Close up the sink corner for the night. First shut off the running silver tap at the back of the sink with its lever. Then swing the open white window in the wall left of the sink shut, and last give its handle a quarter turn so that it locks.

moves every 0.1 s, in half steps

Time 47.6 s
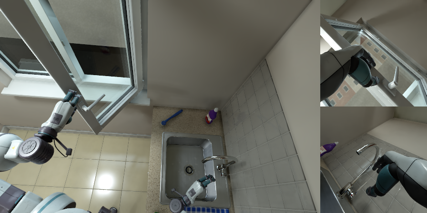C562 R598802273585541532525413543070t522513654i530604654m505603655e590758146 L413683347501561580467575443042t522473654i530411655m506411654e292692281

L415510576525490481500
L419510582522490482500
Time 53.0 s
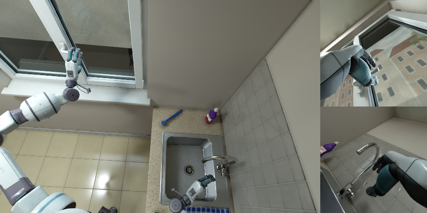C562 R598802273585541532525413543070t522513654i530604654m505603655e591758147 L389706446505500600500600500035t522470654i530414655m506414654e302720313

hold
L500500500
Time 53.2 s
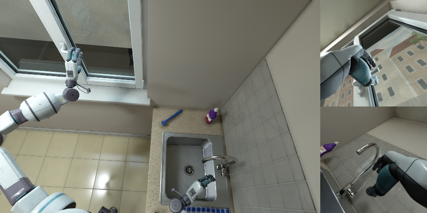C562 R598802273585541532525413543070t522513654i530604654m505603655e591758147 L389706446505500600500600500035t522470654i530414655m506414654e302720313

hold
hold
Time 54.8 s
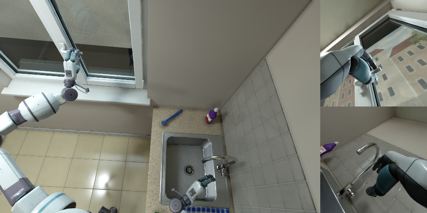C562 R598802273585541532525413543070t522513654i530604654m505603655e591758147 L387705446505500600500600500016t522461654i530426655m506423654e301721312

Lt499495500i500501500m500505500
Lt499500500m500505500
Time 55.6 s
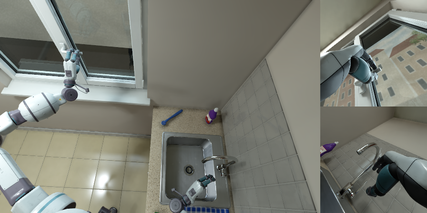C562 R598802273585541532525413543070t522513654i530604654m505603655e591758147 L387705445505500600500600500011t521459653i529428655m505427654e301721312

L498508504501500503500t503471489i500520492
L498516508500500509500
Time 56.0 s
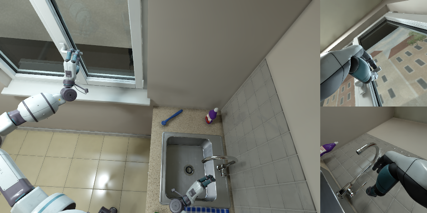C562 R598802272585541532525413543070t522513654i530604654m505603655e591758147 L387707445506499600492600502010t522457653i531426656m505426654e301721312

L490560520500500536500
L486556520500500540500
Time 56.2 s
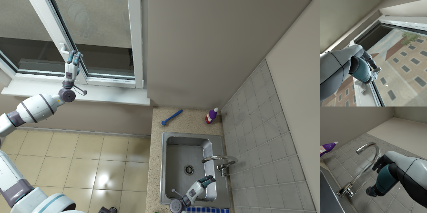C562 R598802272585541532525413543070t522513654i530604654m505603655e591758147 L386711446506498600479598503010t522457653i531426655m505425655e299723311

L481552520498500544500
L477550520498500544500e478512480
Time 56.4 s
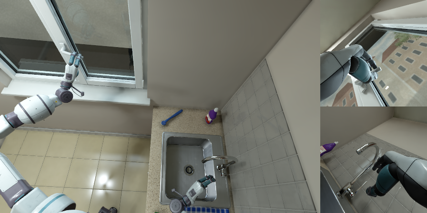C562 R598802272585541532525413543070t522513654i530604654m505603655e591758147 L385714446506498600465594504010t522457653i531426655m505425655e297725309

L474548521498500544500
L471546522498498544500
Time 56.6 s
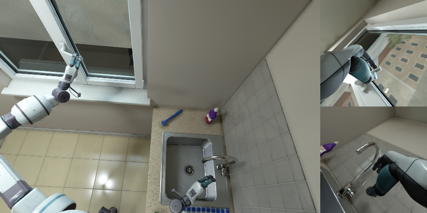C562 R598802272585541532525413543070t522513654i530604654m505603655e591759147 L384717446506498600452587505010t522457653i531426656m505425655e294726307

L468546520498498544500
L463544520498498544500
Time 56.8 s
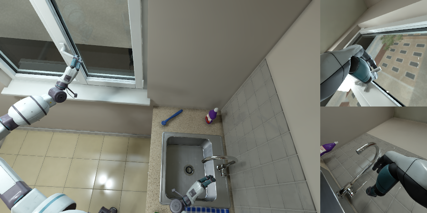C562 R598802272585541532525413543070t522513654i530604654m505603655e591758147 L382719446506498600439579505010t522457653i531426656m505425655e292727305

L460542518499500542500
L459536515499498542500
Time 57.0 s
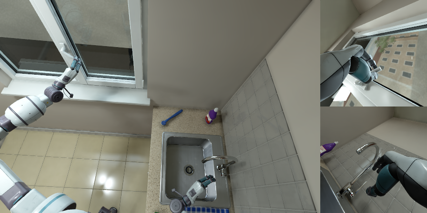C562 R598802273585541532525413543070t522513654i530604654m505603655e591759147 L379722446507498600428570506010t522456653i531426656m505425655e289730302

L457532514499498542500
L457528514498498544500
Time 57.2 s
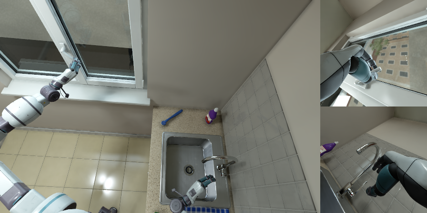C562 R598803273585541532525413543070t522513654i530604654m505603655e591759147 L377724446507499600419558506010t522456653i531426656m505425655e287733300

L454526513499498542500
L453524510499498542500
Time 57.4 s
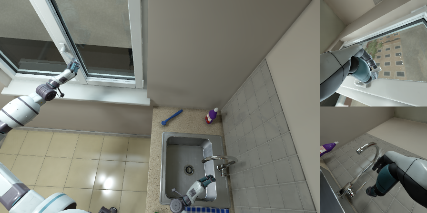C562 R598802273585541532525413543070t522513654i530604654m505603655e591759147 L373726446507499600411546507010t522456653i531426656m505425655e285736298

L453520510501498543500e492470480
R496498503 L454516508499498542500e504416479
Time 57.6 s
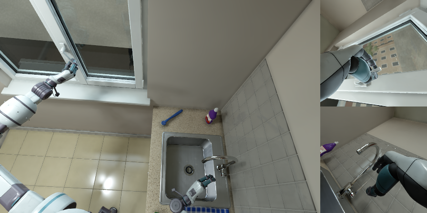C562 R598802273585541532525413543070t522513654i530604654m505603655e591758147 L370727446507499600406532507010t522456653i531426656m505425655e284735297

L451512509499496542500e514380476
L449508508499496542500e527370478
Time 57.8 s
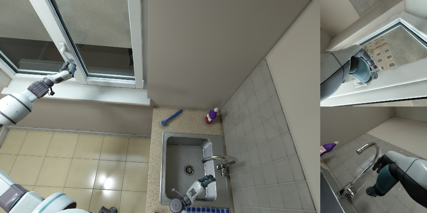C562 R598802273585541532525413543070t522513654i530604654m505603655e591758147 L367728446507499600402519507010t522456653i531426656m505425655e285723294

L449504508501496543500e537370480
L449500508502496541500e545378482
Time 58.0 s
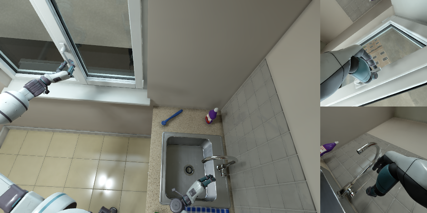C562 R598802273585541532525413543070t522513654i530604654m505603655e591759147 L364728447507499600400504507010t522456653i531426656m505424655e289711292

L454498508500496536500e542402487
L458498508500496527500
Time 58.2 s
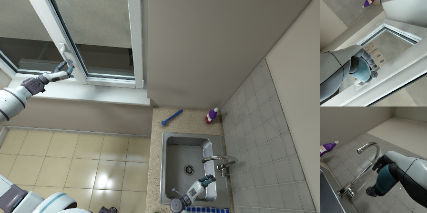C562 R599803273585541532525414543070t522513654i530604654m505603655e591759147 L363727446508500600401492508009t523451652i532420657m505422656e293701291

L460498509499496515500
Lm501514494
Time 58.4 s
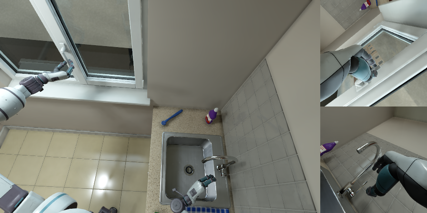C562 R599803273585541532525414543070t522513654i530604654m505603655e591758147 L362727446509500600401488508009t524448651i532418657m505420656e295696290

L466502510499494502500
L468502511
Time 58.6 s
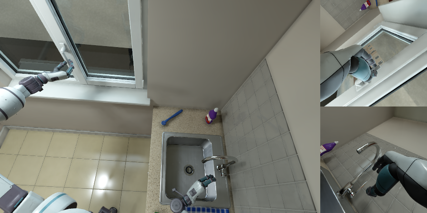C562 R599803273585541532525413543070t522513654i530604654m505603655e591758147 L362727446508500600401488508008t524447650i532417657m505419657e296695290

L468502511t501484493
L470502512501494498500t500491497i498518496m501509497
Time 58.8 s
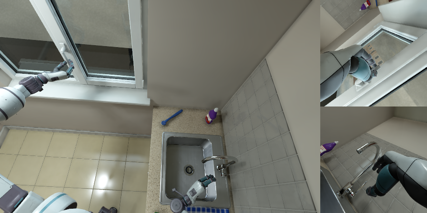C562 R599803273585541532525414543070t522513654i530604654m505603655e591758147 L362727446508500600401488508008t524447650i532417657m505419657e296695290

L474504512499494493500t500499500i500502500m500501500
L479504510500496487500t500501500i500499500m499500500
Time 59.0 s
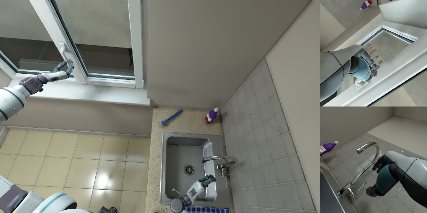C562 R599803273585541532525413543070t522513654i530604654m505603655e591758147 L361727446507501600401491507011t524446650i531414658m506416657e295696290

L488506512499496484500m500501499
L496506512499496484500t500503500i500503499m500503499
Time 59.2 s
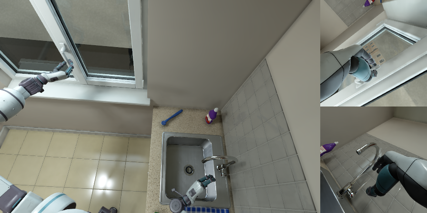C562 R598802273585541532525413543070t522513654i530604654m505603655e591758147 L361728446507500600400497507014t524447650i531412658m505413657e293700291

L504504511499496484500i500503499m500504499
L506504510499496484500t500505500i500499499m500501499
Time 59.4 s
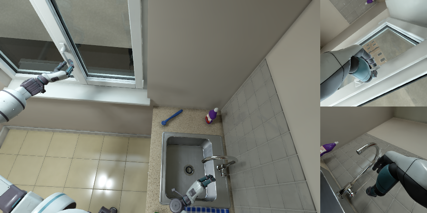C562 R598802273585541532525413543070t522513654i530604654m505603655e591758147 L362728447506500600400502506014t523449650i531414657m505415657e291703291

L508504506499498484500t499513502i499497498m500498498
L506502496500500487500t498521503i499496498m501495497
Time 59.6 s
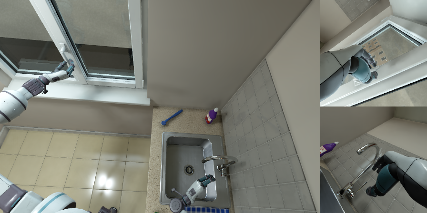C562 R598802273585541532525413543070t522513654i530604654m505603655e591758147 L362728447506501600400508506023t523456651i531412656m505414656e290708292

L505500480t498522502i499496498m501492497
L503494459t499517501i499495499m500491499
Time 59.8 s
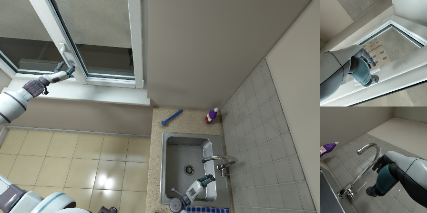C562 R598802274585541532525413544070t522513654i530604654m505603655e591758147 L362729445506500600401509506040t521470653i530410655m506409654e288711291

L501488436t500513500i500493499m500490500e474490449
L498484419t500511501i500491500m500490501e479460434
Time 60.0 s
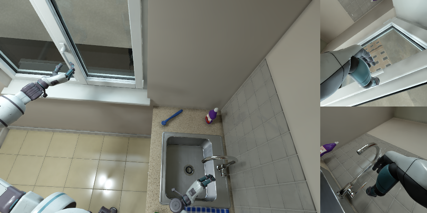C562 R598802273585541532525413543070t522513654i530604654m505603655e591758147 L362727438506500600401509506053t521477653i530405654m506403654e285711287

L493476407t500512500i500490500m500490500e485440419
L493466403t500512500i500489500m500489500e484442411
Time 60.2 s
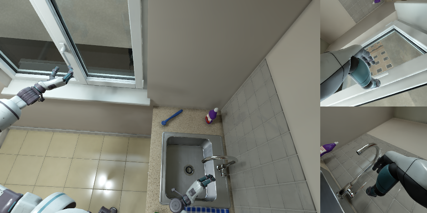C562 R598802273585541532525413543070t522513654i530604654m505603655e591758147 L362725429506500600401509506066t521484653i530399655m506396654e283706279

L494462410t500512500i500489500m500489500e487452413
L496460422m500493500e493458425
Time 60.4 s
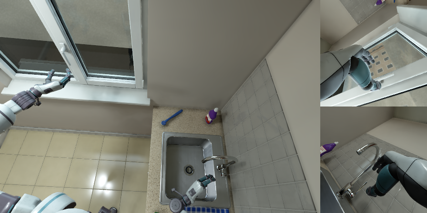C562 R598802273585541532525413543070t522513654i530604654m505603655e591758147 L361721420506500600401509506081t521492653i530392655m506389654e281701270

L495472446t500505500m500498500e498466445
L498478468m500501500e500474464
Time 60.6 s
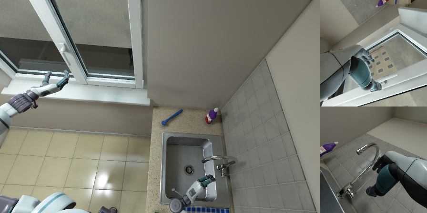C562 R598802273585541532525413543070t522513654i530604654m505603655e591758147 L361718414506500600401509506085t521494653i530390655m506388654e281698264

L499492488e503486486
Le503494495
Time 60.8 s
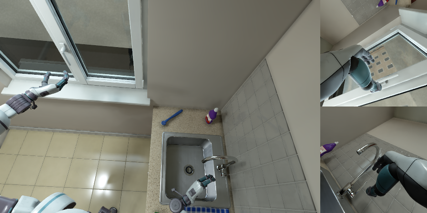C562 R598802273585541532525413543070t522513654i530604654m505603655e591758147 L361717414506500600401509506085t521494653i530390655m506389654e281697262

L499500502
hold
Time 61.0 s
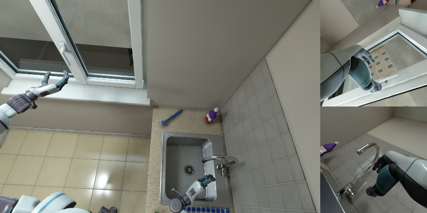C562 R598802273585541532525413543070t522513654i530604654m505603655e591759147 L361717414506500600401509506085t521495653i530390655m506389654e281696262

hold
hold
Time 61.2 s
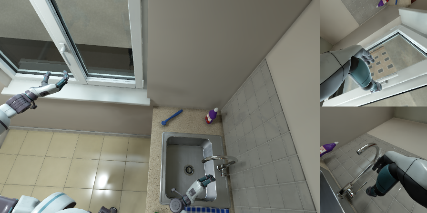C562 R598802273585541532525413543070t522513654i530604654m505603655e591759147 L361717414506500600401509506085t521495653i530390655m506389654e281696262

hold
hold
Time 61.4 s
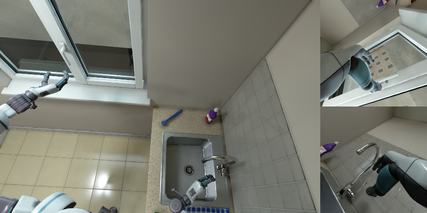C562 R598802273585541532525413543070t522513654i530604654m505603655e591759147 L361717414506500600401509506085t521495653i530390655m506389654e281696262

hold
hold
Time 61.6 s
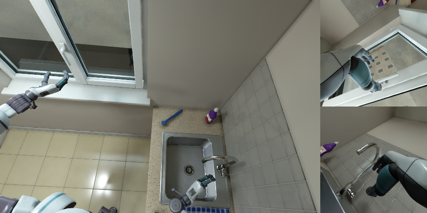C562 R598802273585541532525413543070t522513654i530604654m505603655e591759147 L361717414506500600401509506085t521495653i530390655m506389654e281696262

hold
hold
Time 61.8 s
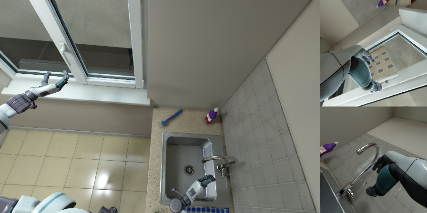C562 R598802273585541532525413543070t522513654i530604654m505603655e591759147 L361717414506500600401509506085t521495653i530390655m506389654e281696262

hold
hold
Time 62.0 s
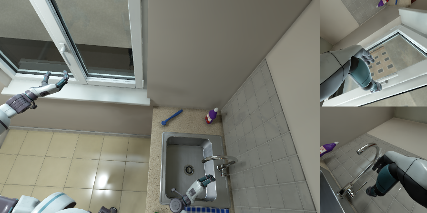C562 R598802273585541532525413543070t522513654i530604654m505603655e591759147 L361717414506500600401509506085t521495653i530390655m506389654e281696262

hold
hold
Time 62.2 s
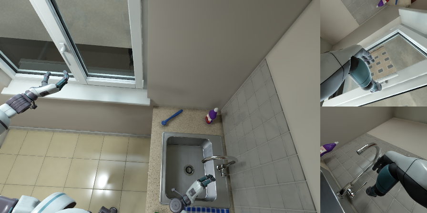C562 R598802273585541532525413543070t522513654i530604654m505603655e591759147 L361717414506500600401509506085t521495653i530390655m506389654e281696262

hold
hold
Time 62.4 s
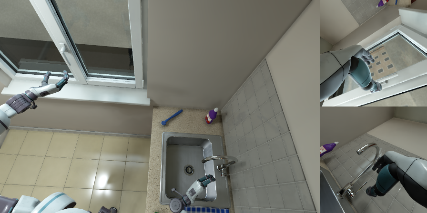C562 R598802273585541532525413543070t522513654i530604654m505603655e591759147 L361717414506500600401509506085t521495653i530390655m506389654e281696262

done
